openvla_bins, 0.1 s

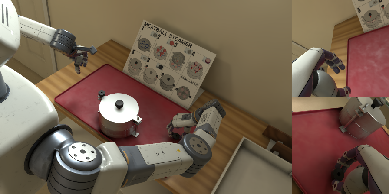R 136 170 1158, -12 69 71, -96 -26 9, 22, tips 15 29 124, 24 67 125, 6 65 125, -10 40 62, -21 39 56. L -280 -127 1132, -12 70 71, -17 69 -70, 38, tips 15 -21 125, 24 -74 126, 6 -73 125, -10 -40 66, -21 -39 59. Base. Camera 952, 12 -69 -71

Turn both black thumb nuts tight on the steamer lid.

128 122 123 130 119 119 18 128 128 128 128 128 128 128 128 128 128 128 127 128 128 128 140 138 126 129 126 126 101 128 128 128 128 128 128 128 128 128 128 128 128 128 128 128 128 128 128
